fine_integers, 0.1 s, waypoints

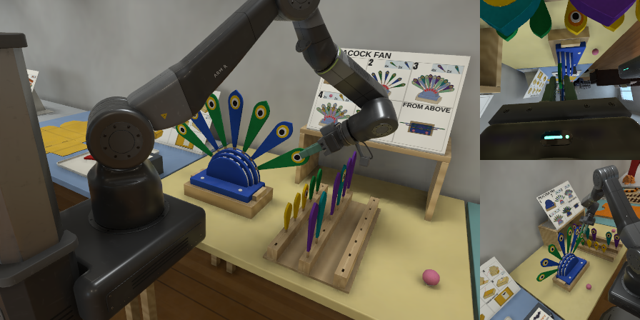R 521 -223 213, 0 80 -60, -100 -1 -1, 15. Base. Camera -319 -504 557, 79 47 -40, 53 -85 3
52052,-22263,21270,-16708,16538,8298,1487,0,0,0

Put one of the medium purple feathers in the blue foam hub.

51824,-23623,22017,-16717,16531,8309,1487,-4,60,1
